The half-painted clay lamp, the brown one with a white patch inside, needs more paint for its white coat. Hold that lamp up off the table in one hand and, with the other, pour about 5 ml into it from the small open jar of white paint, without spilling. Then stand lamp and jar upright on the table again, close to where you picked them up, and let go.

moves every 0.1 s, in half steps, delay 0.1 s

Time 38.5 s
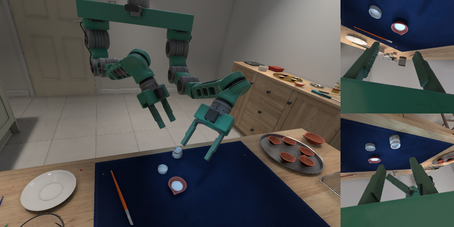C530 R510589382554575462558499581053e426571482 L528589349453570446576501435075e533579468

hold
hold
hold
hold
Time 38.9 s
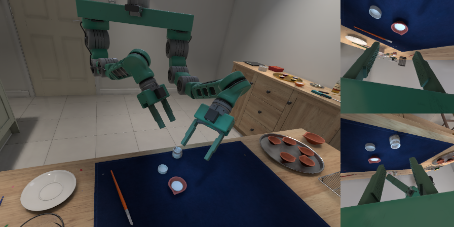C530 R510589382554575462558499581053e426571482 L528589349453570446576501435075e533579468

hold
hold
hold
hold
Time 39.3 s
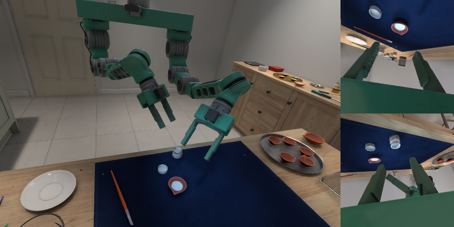C530 R510589382554575462558499581053e426571482 L528589349453570446576501435075e533579468

hold
hold
hold
hold
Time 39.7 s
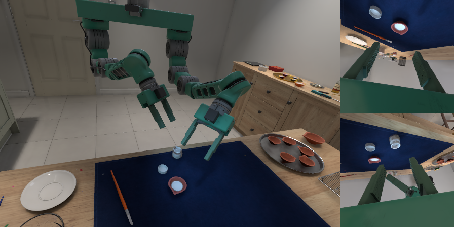C530 R510589382554575462558499581053e426571482 L528589349453570446576501435075e533579468

done
